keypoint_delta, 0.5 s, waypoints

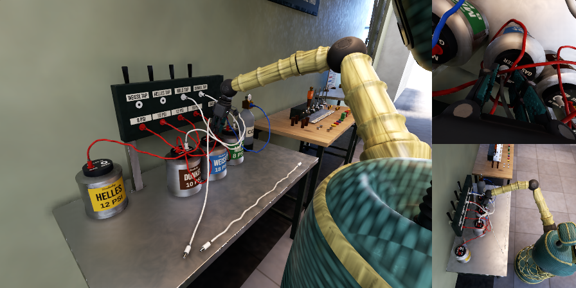R 1 369 1066, -27 95 15, -49 0 -87, 32. Base. Camera 638, 0 39 92, 100 0 0

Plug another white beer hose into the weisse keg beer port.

R506490496497500496501500504 B500500500
